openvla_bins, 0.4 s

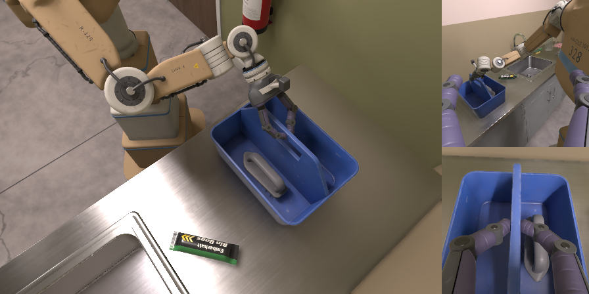R 160 -37 666, 48 82 32, -79 56 -24, 5, tips 0 -11 146, 0 11 146. L -87 -683 641, -12 92 -37, -99 -7 14, 126, tips 0 75 146, 0 -74 147. Camera 793, -3 -44 -90

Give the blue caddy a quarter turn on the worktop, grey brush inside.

128 127 126 128 128 128 0 128 128 128 128 128 128 128 128 128 128 128 128 255 128 128 128 128 128 128
